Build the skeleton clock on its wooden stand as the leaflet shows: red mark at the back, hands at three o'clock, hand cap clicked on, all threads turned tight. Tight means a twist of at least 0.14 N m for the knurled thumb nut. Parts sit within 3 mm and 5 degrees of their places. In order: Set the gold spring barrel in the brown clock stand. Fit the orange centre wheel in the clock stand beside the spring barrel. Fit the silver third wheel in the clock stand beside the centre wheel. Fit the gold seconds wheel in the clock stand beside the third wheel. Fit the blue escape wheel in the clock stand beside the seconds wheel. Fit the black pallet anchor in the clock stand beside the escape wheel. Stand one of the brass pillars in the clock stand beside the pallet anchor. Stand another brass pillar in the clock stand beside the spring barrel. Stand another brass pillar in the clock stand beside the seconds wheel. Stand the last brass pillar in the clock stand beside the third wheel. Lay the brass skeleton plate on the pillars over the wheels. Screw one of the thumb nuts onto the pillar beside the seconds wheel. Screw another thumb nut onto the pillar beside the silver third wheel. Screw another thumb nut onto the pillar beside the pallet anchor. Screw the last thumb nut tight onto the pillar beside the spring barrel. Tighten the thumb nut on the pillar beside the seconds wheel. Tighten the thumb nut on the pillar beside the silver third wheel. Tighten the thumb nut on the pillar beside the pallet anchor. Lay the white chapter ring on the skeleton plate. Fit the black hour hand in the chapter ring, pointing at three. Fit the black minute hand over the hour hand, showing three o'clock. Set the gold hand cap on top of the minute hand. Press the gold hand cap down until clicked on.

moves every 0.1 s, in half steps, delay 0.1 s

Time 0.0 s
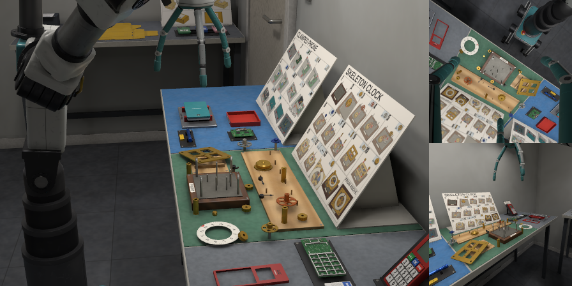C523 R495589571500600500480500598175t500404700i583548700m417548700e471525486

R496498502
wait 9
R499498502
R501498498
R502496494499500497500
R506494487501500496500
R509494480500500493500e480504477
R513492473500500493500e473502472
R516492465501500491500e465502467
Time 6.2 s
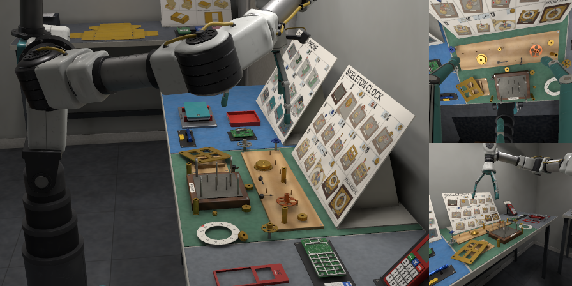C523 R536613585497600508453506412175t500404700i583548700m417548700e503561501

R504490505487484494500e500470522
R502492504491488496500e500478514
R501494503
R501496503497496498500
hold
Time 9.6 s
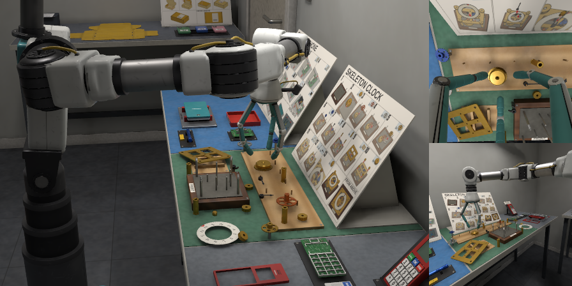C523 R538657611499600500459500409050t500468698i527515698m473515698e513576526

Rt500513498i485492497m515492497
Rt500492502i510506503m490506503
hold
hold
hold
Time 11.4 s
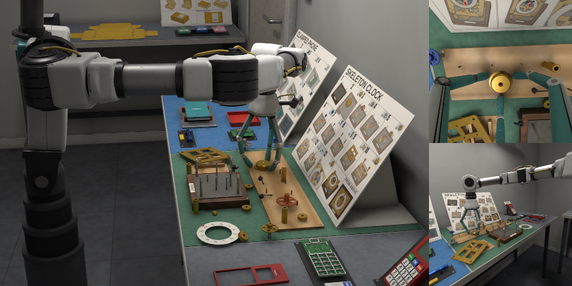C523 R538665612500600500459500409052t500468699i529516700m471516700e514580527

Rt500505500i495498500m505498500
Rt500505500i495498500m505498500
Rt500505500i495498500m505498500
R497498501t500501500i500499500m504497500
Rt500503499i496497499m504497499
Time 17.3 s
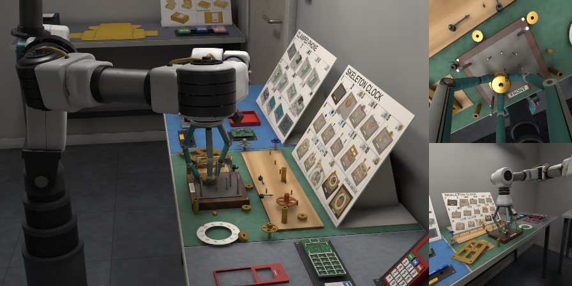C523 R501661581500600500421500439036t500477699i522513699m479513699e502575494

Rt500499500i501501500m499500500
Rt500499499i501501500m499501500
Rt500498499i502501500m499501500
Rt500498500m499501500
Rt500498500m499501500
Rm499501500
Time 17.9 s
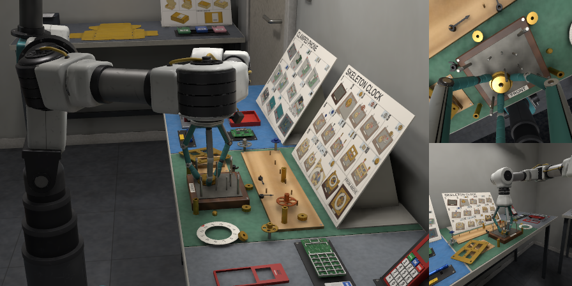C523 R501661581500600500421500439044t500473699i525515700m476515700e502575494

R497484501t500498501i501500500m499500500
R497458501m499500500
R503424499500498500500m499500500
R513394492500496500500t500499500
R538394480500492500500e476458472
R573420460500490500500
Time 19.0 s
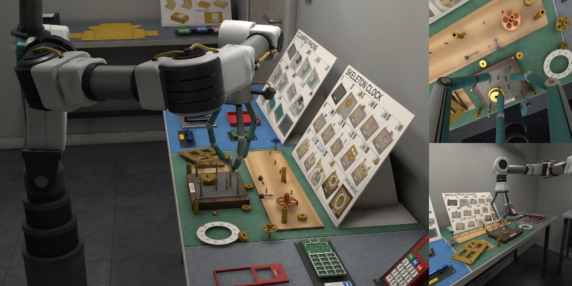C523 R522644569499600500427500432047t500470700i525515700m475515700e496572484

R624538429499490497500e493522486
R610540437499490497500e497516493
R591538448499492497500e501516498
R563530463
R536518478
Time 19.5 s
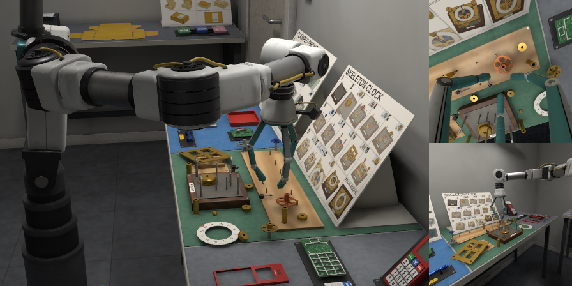C523 R545652557499600500431500427047t500470700i525515700m475515700e495575483

R516508491
hold
hold
hold
R498510503498498499500t500503500i498498500m502498500
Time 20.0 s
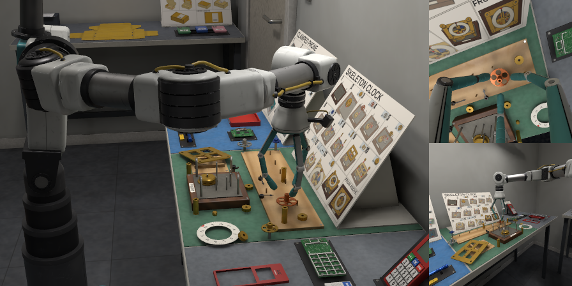C523 R548654555500600500432500427047t500470700i525515700m475515700e495576483

R498522506t500508500i493495500m507496500
R498530506t500501500i498498500m502499500
R499530504t500506499i492495498m508496498
R498520503t500502500i498499500m502499500
Rt500505500i496498500m504498500
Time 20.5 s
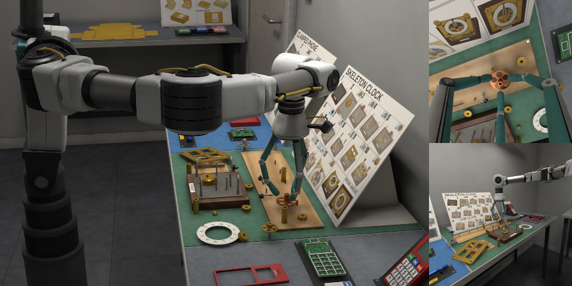C523 R548659555500600500433500426030t500478699i518510699m482511699e496578484

Rt500504501i498499501m502499501
Rt500504499i494497499m505497499
Rt500511496i486492495m514492495
R499498502t500501500i501500500m500500501
Rt500499502i502501502m498501502
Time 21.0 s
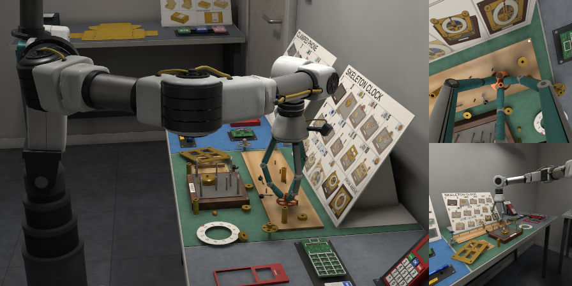C523 R548660555500600500433500426010t500486697i509505697m491506697e496578484

R500498500t500496502i503502502m497501502
R498498499502500501500t500504499i493496499m507496498
Rt500503500i499499500m502499500
Rt500504501i497498501m503498501
Rt500503501i498499501m502499501
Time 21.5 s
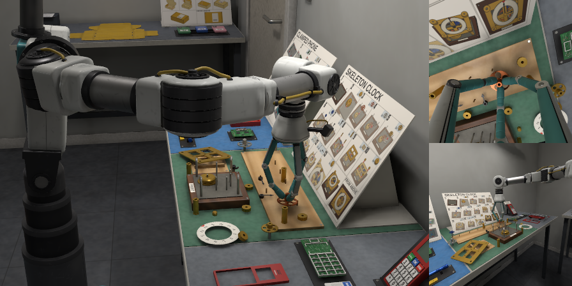C523 R548660555500600500433500426012t500486700i510506699m490506699e496578483

Rt500505500m504498500
Rt500502500i499500500m501500500
Rt500505498i494497498m505496498
Rt500506498i492495497m508495497
Rt500507498i491494497m508494497
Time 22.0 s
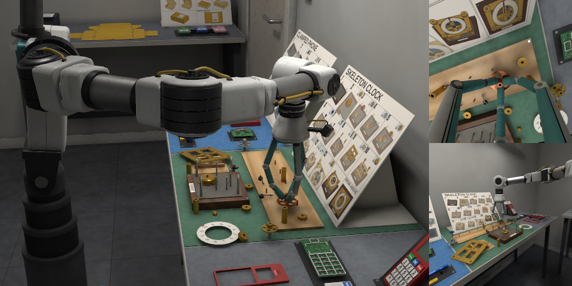C523 R548660555500600500433500426008t500489700i508505700m492505700e496578483

Rt500506498i493495497
hold
R499494502
R499480502
R495464504500498500500
R473446515500488500500
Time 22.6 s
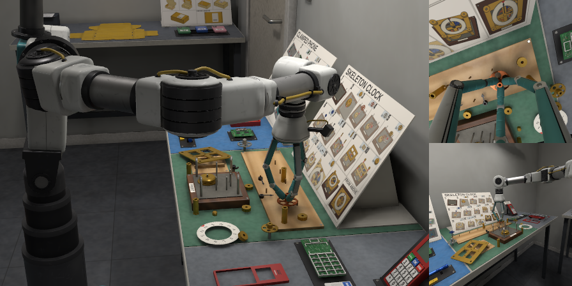C523 R548659555500600500433500426007t500489700i508505700m492505700e496578483

R445436528500474500500
R411434546497458501500
R383436559499446502500e496472499
R365440568499440502500
R358444571499438502500
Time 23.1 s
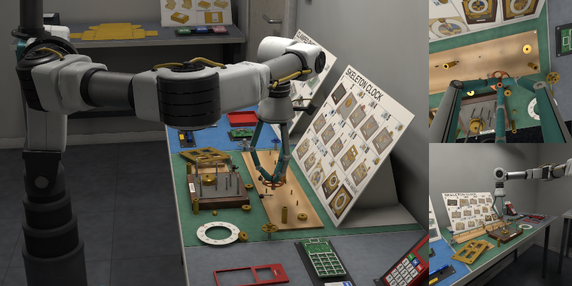C523 R535648562500600500450500413007t500489700i508505700m492505700e495573483

R362448569499440502500
R374454562499444502500
R396464551501454503500
R418476539501464503500
R449486526
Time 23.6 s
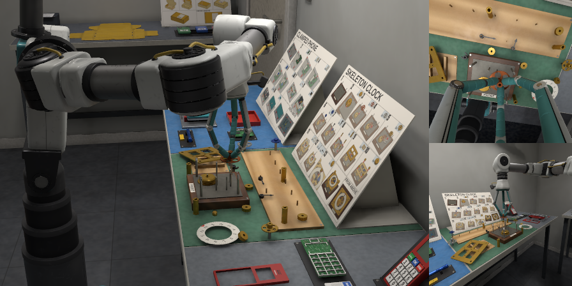C523 R511639574500600499485499401007t500489700i508505700m492505700e497569487

hold
hold
hold
hold
hold
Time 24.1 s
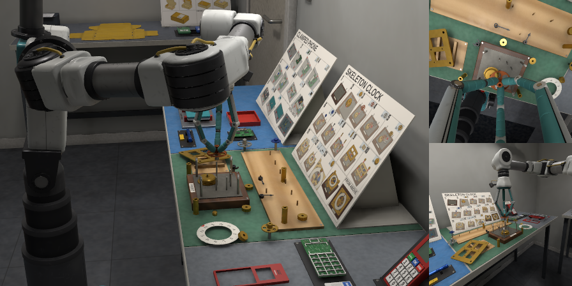C523 R507638576499600499492499400007t500489700i508505700m492505700e498568489

hold
R496500502
R496502502
R496504502e496496495
R496506502e496498495
hold
R496504502
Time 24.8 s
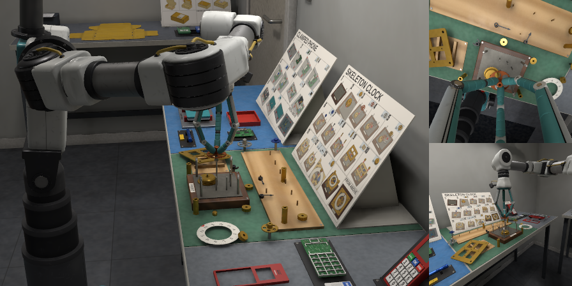C523 R506639576499600499492499400007t500489700i508505700m492505700e498568489

R499504502i493494497
R499504502
R499506502
R496508502
R496510502
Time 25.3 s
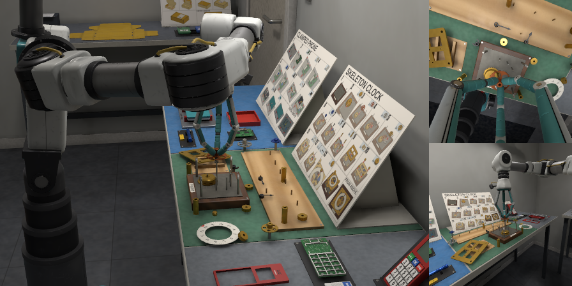C523 R506640576499600499492499400007t500489700i508504700m492505700e498568489

R496512502
R499512502
R499512502
R499512502
R497514501
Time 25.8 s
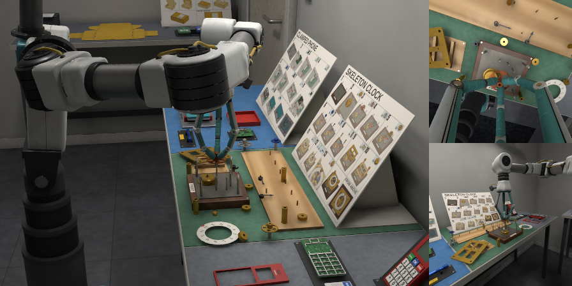C523 R507643576499600499492499400007t500489700i508504700m492505700e498570489

R497514501
R497512501
R496512502
R496512502
R498512503
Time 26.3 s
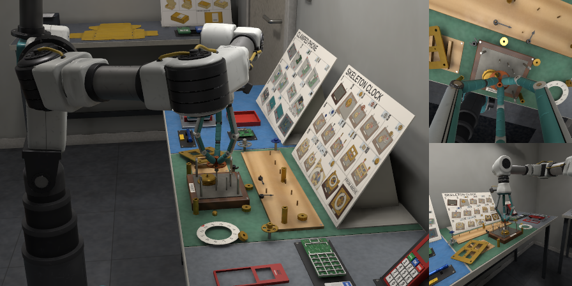C523 R506646576499600499492499400007t500489700i508504700m492505700e499571489

R499512502
R499514502
R497514501
R497514501i493495497m506494497
R496512502
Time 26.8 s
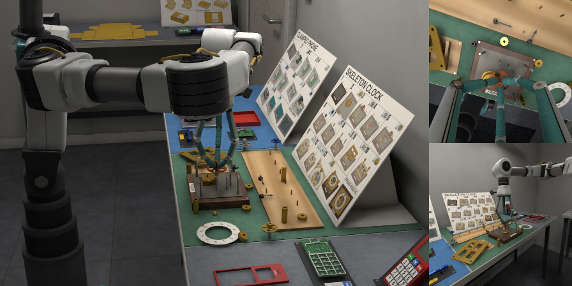C523 R506649576499600499492499400007t500489700i508504700m492505700e499573489

R496512502
R498512503
R499512502
R499512502
R497512501
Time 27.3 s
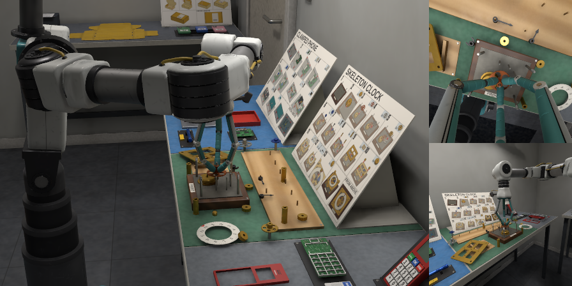C523 R507652576499600499492499400007t500489700i508504700m492504700e499574489

R496514502
R496514502
R498512503
R499508502
R499506502
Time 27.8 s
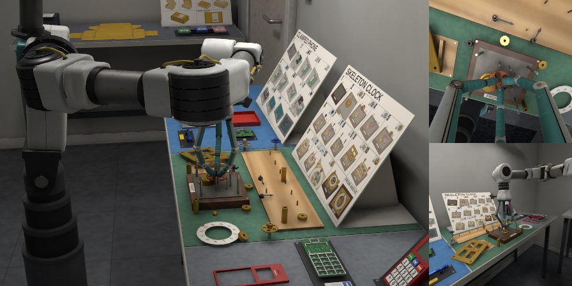C523 R506655576499600499492499400007t500489700i508504700m492504700e499575489

hold
hold
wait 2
Rt500503499i496498498m504497498
Rt500501500i500500501m500500501
Rt500499500i501500500m499500500
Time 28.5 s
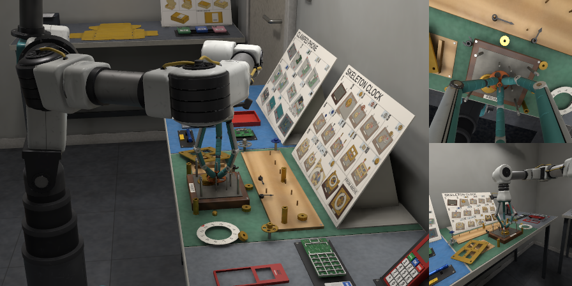C523 R507655576499600499492499400008t500488700i508505700m492505700e499576489

Rt500498500i502501500m499501500
Rt500498499i502501499m498501499
Rt500497500i502501500m497501500
Rt500494500i506504500m494503500
Rt500496500m495503500
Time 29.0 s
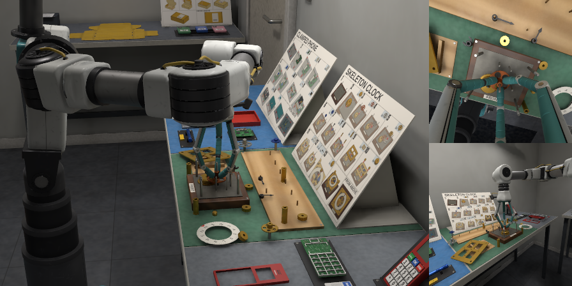C523 R507655576499600499492499400014t500485700i511506700m489506700e499576489

hold
hold
R496484502
R498456503
R502428518499502497500e502466511
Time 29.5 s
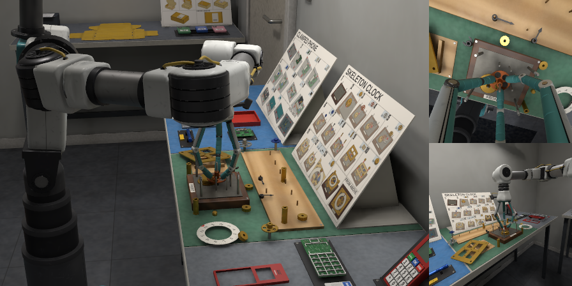C523 R506655576499600499492499400024t500481699i516509700m484509700e499575489

R509406544499506497500e514452533
R517418579501508498500e531456569
R529450611500510500500e546468601
R535488634500512500500
R539514647500512500500
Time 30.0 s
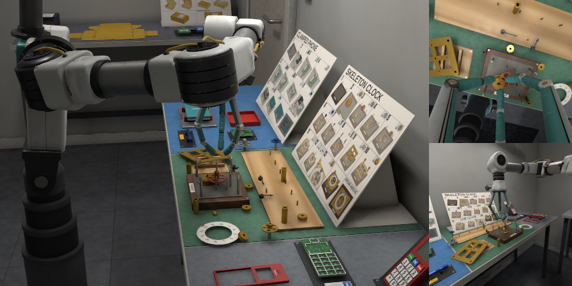C523 R510641588499600500488500401024t500481699i516509700m484509700e505567503

R538528651501512498500
R540532652501512498500
R540534652501514498500
R540536652501514498500
R539536649502512497500e511520645
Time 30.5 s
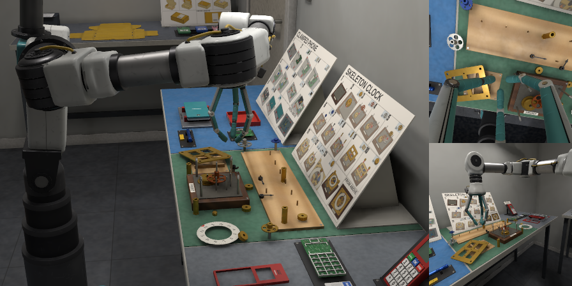C523 R518647617499600499480499402024t500481699i516509700m484509700e513570532

R537536645502512497500
R534536629502510497500
R527536607502510497500
R519530576
R509518544
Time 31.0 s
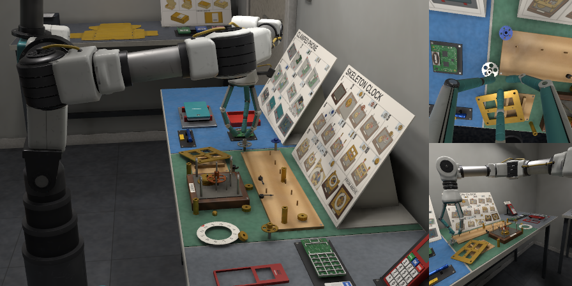C523 R525654642499600499472499404024t500481699i516509700m484509700e513575556

R504508519
hold
hold
hold
hold
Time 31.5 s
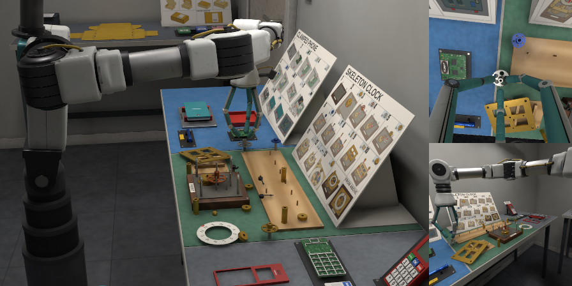C523 R526656646500600500471500404024t500481699i516509700m484509700e513575558

R499510502499502502500
R499522502
R499530502
R499530502
hold
hold
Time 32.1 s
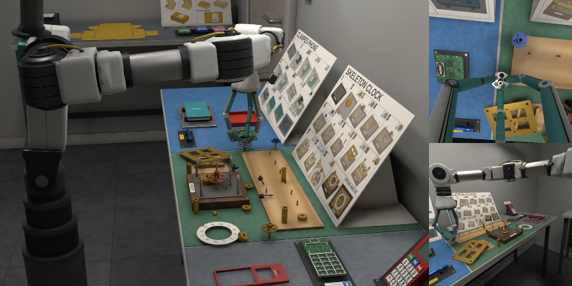C523 R527661646500600500470500404024t500481699i516509700m484509700e513578558

hold
hold
hold
R497500501t500505500i495497500m505497500
hold
R497500501t500505500i495497500
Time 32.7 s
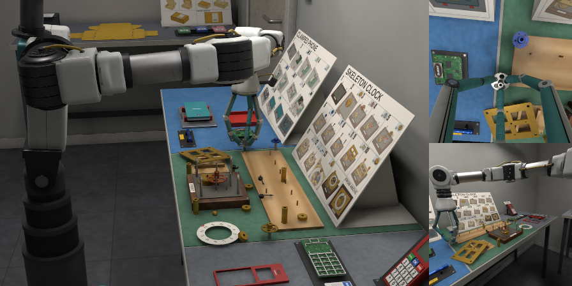C523 R527662646500600500470500404019t500484699i514508700m487508700e513579558

R497500501t500505500i495497500m505497500
Rt500505500i495497500m505497500
Rt500505500i495497500m505497500
Rt500503499i496497498m504498498
Rt500505497i492495496m508496496
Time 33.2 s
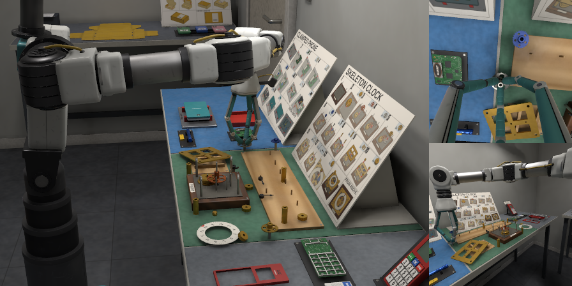C523 R527662646500600500470500404008t500489700i509505701m491505701e513579558

hold
Rt500505498i492496497
hold
hold
R496486495499502497500
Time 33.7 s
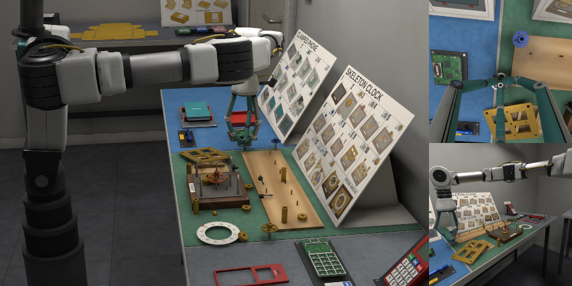C523 R527662646500600500470500404007t500490699i509505700m491505700e513579558

R491476484499504497500
R485464458500508500500
R477460429500512500500
R470454398499516502500
R464450375499518502500
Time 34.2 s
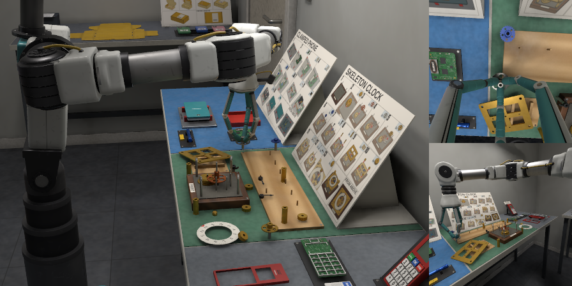C523 R524656637500600500465500406007t500490699i509505700m491505700e514575548

R458446361499520502500
R458444354497522501500e486464356
R457444353497522501500e476462356
R457444353496522502500
R455444352496522502500
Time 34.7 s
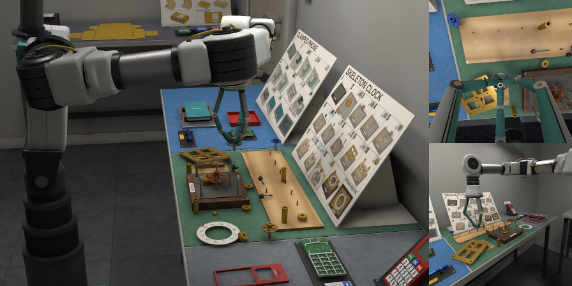C523 R517646609500600500452500412007t500490699i509505700m491505700e511567520

R455444352496522502500
R456446350497522501500
R457454353497522501500
R459482367497520501500i492497497m507496497
R465512387496518502500
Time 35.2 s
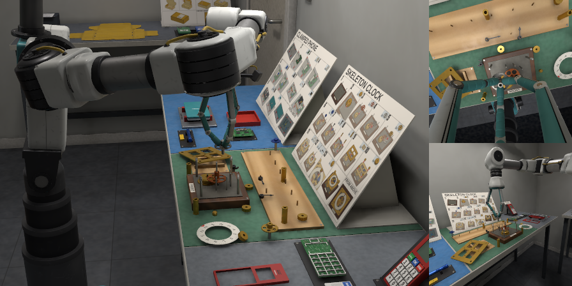C523 R509637580500600499440499420007t500490699i508505700m491505700e500565493

R475538423496514502500e456522425
R484548456
R491538482499504502500
hold
hold
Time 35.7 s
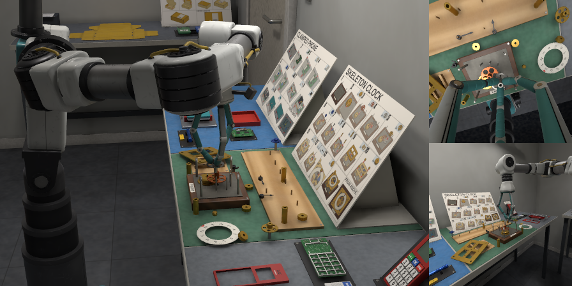C523 R506644569499600498435498424008t500490699i508505700m491505699e495569484

hold
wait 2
R499500502
R502500501499500502500
R503504499499500504500
R502504501
